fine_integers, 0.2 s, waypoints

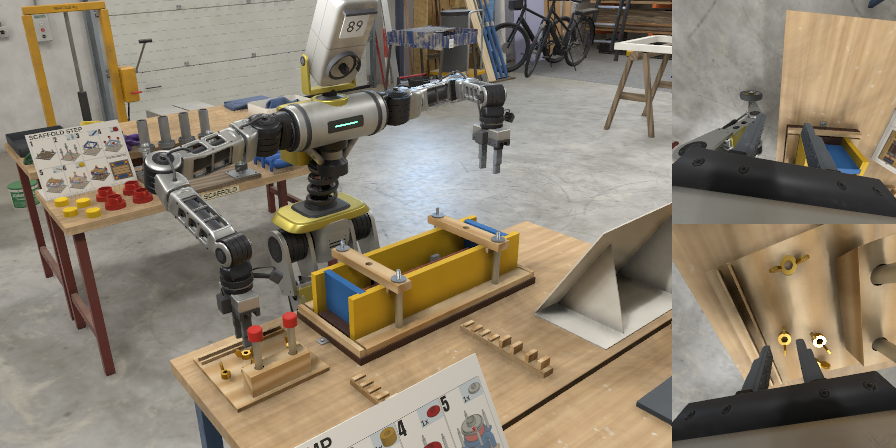R 371 -484 863, 0 -1 -100, 100 -8 0, 34. L 268 399 1031, 0 0 -100, 99 -15 0, 50. Base. Camera 1447 -955 1604, -76 52 -39, 58 82 -5
37075,-48387,86259,23082,21228,-20,3379,26845,39931,103092,23795,20481,18,5034,0,0,0

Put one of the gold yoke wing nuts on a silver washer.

37120,-48420,85309,23090,21220,-25,3379,26843,39929,103091,23868,20377,19,5034,3,0,-2
